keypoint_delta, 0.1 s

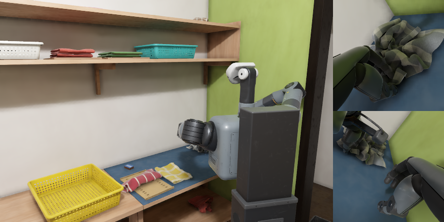R 445 563 1570, -1 100 6, -12 -6 99, 40, tips 17 18 123, 26 74 124, 6 75 124, -15 76 121. L 270 646 1674, 0 100 0, 22 0 -98, 14, tips 17 -29 124, 25 -60 125, 6 -59 125, -14 -61 121. Base. Camera 663, 0 20 98, 100 2 0

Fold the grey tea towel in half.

R500501501500500495499499504t500500500i500500500m500499500r500500500 L499505503497500510502501489t500494500i499506500m500505500r500504500 B500500500
